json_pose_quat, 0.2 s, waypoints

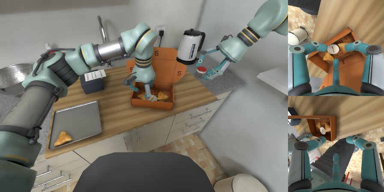R 526 -265 231, 7 50 -86, -60 -67 -44, 62, tips 0 -39 147, 34 20 147, -34 20 147. L 489 0 140, 1 0 -100, 21 98 0, 48, tips 0 32 133, 27 -16 133, -28 -16 133. Base. Head 0 47. Camera 107 -2 526, 68 0 -73, 0 -100 0
{"right": {"position": [0.526, -0.265, 0.231], "rotation": [0.255, -0.912, 0.316, 0.048], "gripper": 0.062, "thumb": [0.000, -0.039, 0.147], "index": [0.034, 0.020, 0.147], "middle": [-0.034, 0.020, 0.147]}, "left": {"position": [0.489, 0.000, 0.140], "rotation": [0.004, 0.107, 0.994, -0.002], "gripper": 0.048, "thumb": [0.000, 0.032, 0.133], "index": [0.027, -0.016, 0.133], "middle": [-0.028, -0.016, 0.133]}, "base": [0.000, 0.000, 0.000], "head": [0.000, 0.818]}

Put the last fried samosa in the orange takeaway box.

{"right": {"position": [0.526, -0.266, 0.231], "index": [0.034, 0.020, 0.146], "middle": [-0.034, 0.019, 0.146]}, "left": {"position": [0.455, 0.064, 0.137], "rotation": [-0.001, 0.083, 0.997, 0.003]}, "head": [-0.003, 0.818]}
